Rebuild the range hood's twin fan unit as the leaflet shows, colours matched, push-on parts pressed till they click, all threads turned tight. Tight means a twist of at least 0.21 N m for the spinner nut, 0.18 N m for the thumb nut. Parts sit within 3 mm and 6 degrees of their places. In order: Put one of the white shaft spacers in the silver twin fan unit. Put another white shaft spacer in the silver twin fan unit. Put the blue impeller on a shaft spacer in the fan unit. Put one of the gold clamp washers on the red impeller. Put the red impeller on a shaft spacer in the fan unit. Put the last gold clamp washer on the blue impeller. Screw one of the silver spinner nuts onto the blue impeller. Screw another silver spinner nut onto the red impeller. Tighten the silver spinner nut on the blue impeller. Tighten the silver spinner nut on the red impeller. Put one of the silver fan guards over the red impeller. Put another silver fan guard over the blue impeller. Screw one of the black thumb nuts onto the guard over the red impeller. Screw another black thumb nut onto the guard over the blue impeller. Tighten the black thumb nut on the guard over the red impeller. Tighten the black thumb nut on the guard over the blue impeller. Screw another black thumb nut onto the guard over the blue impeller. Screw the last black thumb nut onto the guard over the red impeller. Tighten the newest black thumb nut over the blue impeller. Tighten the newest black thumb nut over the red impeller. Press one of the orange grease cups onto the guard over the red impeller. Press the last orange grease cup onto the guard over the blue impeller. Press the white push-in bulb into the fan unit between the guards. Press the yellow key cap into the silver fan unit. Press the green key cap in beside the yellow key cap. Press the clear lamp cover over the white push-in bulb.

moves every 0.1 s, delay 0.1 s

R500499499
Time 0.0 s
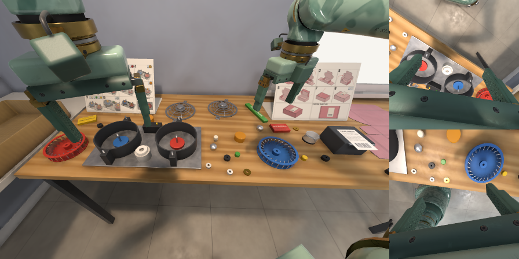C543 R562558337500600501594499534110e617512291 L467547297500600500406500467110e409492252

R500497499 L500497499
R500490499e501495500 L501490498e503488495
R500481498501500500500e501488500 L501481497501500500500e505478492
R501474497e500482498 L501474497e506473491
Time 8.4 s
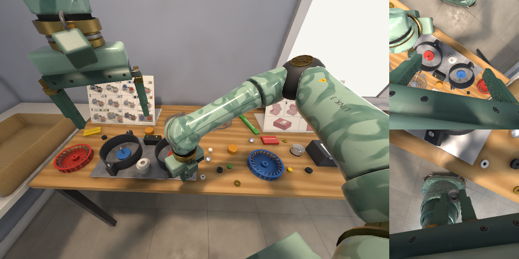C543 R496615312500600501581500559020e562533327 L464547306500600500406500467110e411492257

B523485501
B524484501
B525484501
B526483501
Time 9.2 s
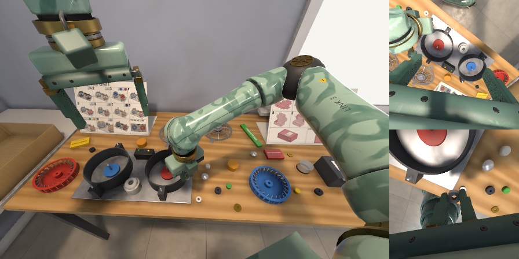C543 R496615312500600501581500559020e562533327 L464547306500600500406500467110e411492257

B527482501
B527483501
B526483502
B525484502
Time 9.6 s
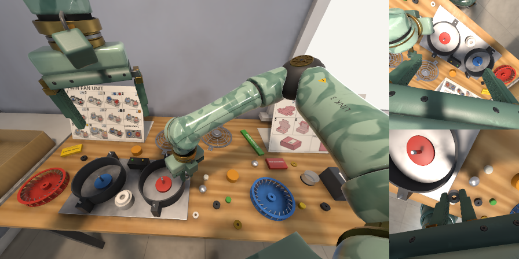C543 R496615312500600501581500559020e562533325 L464547306500600500406500467110e410492255

B524485501
B523485501
B521486501
B519488501
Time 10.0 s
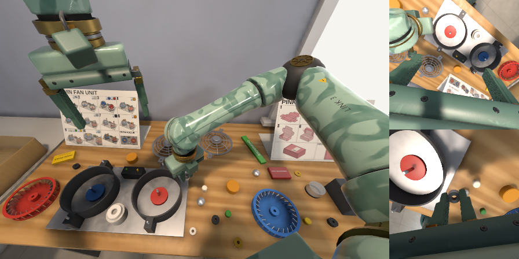C543 R496615312500600501581500559020e562533325 L464547306500600500406500467110e411492256

B517489501
B515490501
B513492500
B510493500
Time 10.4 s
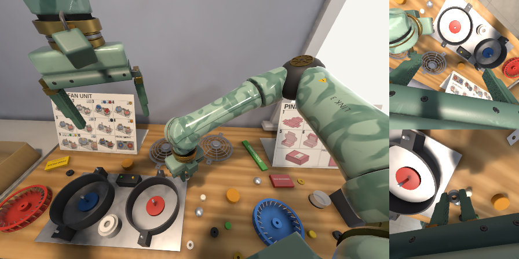C543 R496615312500600501581500559020e562533325 L464547306500600500406500467110e411492255

B507495500
B505496501
hold
hold
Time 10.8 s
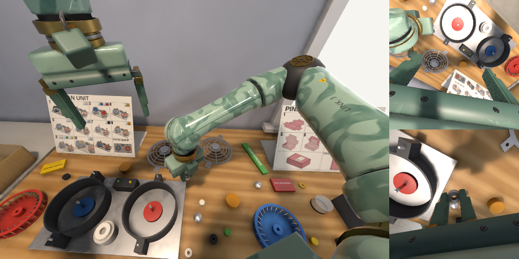C543 R496615312500600501581500559020e562533325 L464547306500600500406500467110e411492255

hold
hold
hold
R499500499
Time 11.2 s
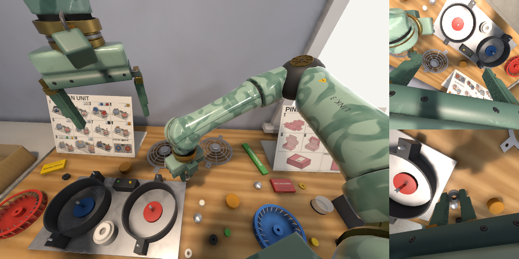C542 R496615312500600501581500559020e562533325 L464547306500600500406500467110e411492256

R494502496
R487504491500499500500
R474509484500497500500
R463513478500496501500
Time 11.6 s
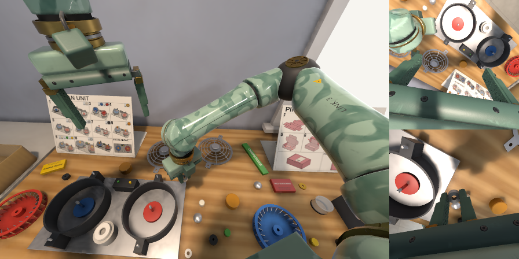C543 R492616309500600501580500560020e554535325 L464547306500600500406500467110e411492256

R457516473500496501500
R455516472500496501500
R460514475500497501500
R467511479500497501500
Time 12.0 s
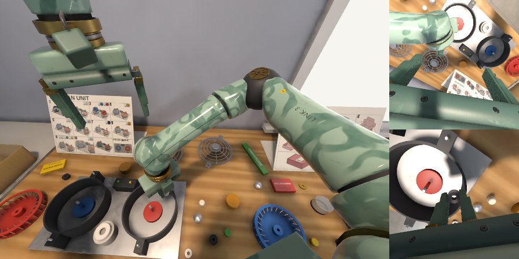C543 R476622300500600500577500564020e538539323 L464547306500600500406500467110e411492256

R477508485
R486505491500499501500
hold
R498500499
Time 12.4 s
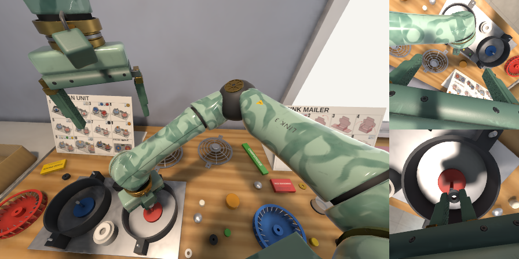C543 R465626293499600500575501566020e527543319 L464547306500600500406500467110e411492256

hold
hold
R501502499
R501505499
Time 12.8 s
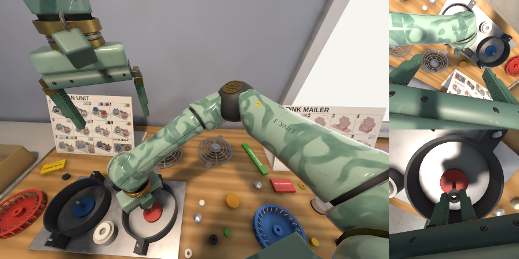C543 R465626293499600500575501566020e527544318 L464547306500600500406500467110e411492256

R500506499
R500505500501500500500
R500504500
R500503499
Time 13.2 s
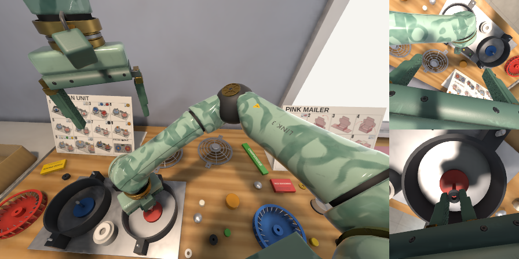C543 R465629293499600500575501566020e526545318 L464547306500600500406500467110e411492256

R500502499
hold
hold
hold
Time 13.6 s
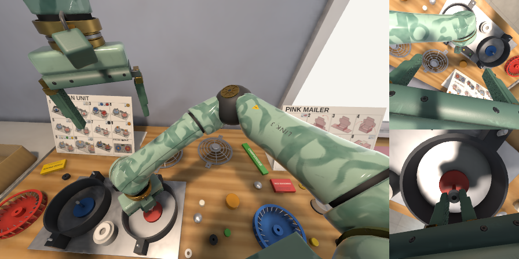C543 R465630293499600500575500566020e526546318 L464547306500600500406500467110e411492256

R501507500
R501515500
R500521500
R500522500
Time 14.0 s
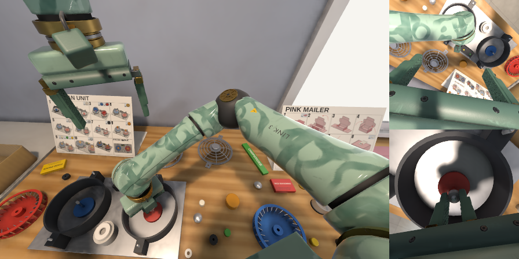C543 R465634293499600500575500566020e526548318 L464547306500600500406500467110e411492256

R500516499
R500509499500500500521
hold
R501501500
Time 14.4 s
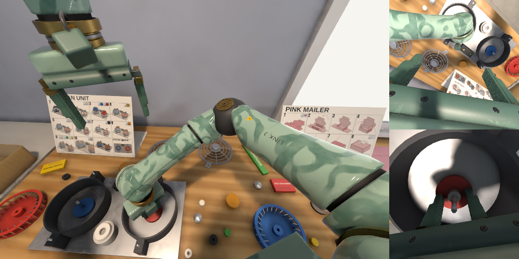C543 R465640293500600500575500566041e525553317 L464547306500600500406500467110e411492256

hold
hold
hold
R500491500 L499506503500499500500
R500482500 L497514507500498500500
